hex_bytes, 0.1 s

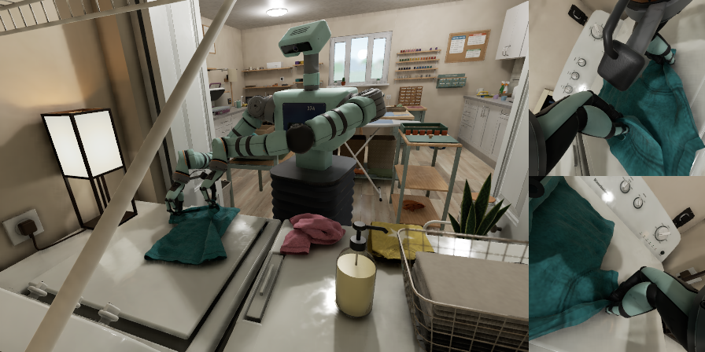R -347 444 844, 1 100 1, -53 1 -84, 0, tips 10 30 105, 18 38 104, 5 42 105. L -204 397 812, 13 99 -10, 57 0 82, 0, tips 15 -34 105, 19 -43 106, 5 -38 105. Base. Camera 470, -2 35 94, 100 6 0

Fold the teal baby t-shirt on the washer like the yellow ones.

800800800800800800FFF800800800800800800800800800800800800800800800DCE7F38D282680D75081A7FE77180C800800800
